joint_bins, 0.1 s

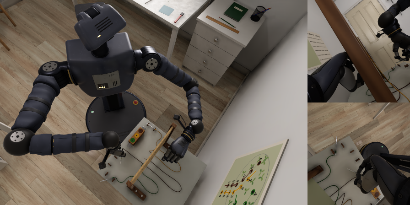R joints 103 22 -108 109 -83 72 27, 458 -9 811, 33 53 -78, -43 -65 -63, 0, tips 18 37 106, 19 52 108, 7 44 67, -10 41 60, -21 40 54. L joints 22 50 -16 107 116 -41 -51, 541 175 902, 36 -67 -65, -38 53 -76, 7, tips 17 -31 106, 18 -63 108, 6 -43 74, -10 -40 66, -22 -39 60. Torso joints 548. Base. Camera 645 14 1791, -40 20 -89, 28 96 9

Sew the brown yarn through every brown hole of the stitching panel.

123 134 132 131 125 117 114 1 128 128 128 128 128 128 128 128 128 128 128 128 128 128 128 128 128 128 128 128 128 128 19 128 128 128 128 128 128 128 128 128 128 128 128 128 128 128 128 128 128 128
